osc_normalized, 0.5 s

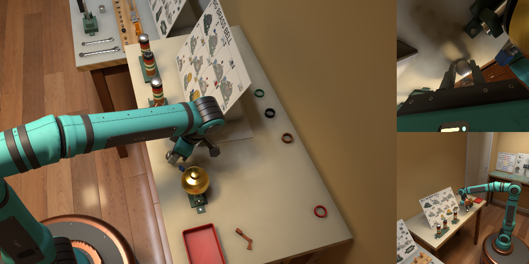R 534 -13 26, -35 25 -90, -76 -64 11, 34. Camera 266 -535 959, 33 48 -81, 82 -57 0

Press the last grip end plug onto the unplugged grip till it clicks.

[0.237, 0.391, 0.414, -0.246, -0.223, -0.052, 1.00]
